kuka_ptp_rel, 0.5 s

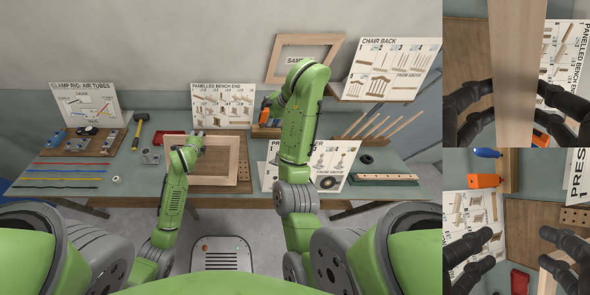R joints 1 -8 87 63 121 152 -63, 562 -190 376, 47 6 -88, -88 -1 -48, 49, tips 19 -33 147, 18 33 147, -18 33 147, -18 -33 147. L joints -16 -25 40 113 147 87 -15, 543 100 242, 81 -10 -58, 58 -2 81, 37, tips 19 25 145, 18 -28 146, -18 -28 146, -18 25 145. Torso joints 773. Base. Head 0 54. Camera 103 0 790, 59 0 -81, 0 -100 0

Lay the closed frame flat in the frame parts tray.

R: PTP_REL {A1 0.08, A2 -0.67, A3 0.57, A4 0.35, A5 -0.23, A6 0.35, A7 -0.33}
R: GRIP(49.7)
L: PTP_REL {A1 4.61, A2 20.15, A3 -0.35, A4 -29.36, A5 -1.39, A6 17.89, A7 -9.71}
L: GRIP(21.8)
L: SET_index({index_x 0.0, index_y 1.1, index_z -1.9})
L: SET_middle({middle_x 0.0, middle_y 1.2, middle_z -1.0})
L: SET_ring({ring_x 0.0, ring_y -0.1, ring_z 0.9})
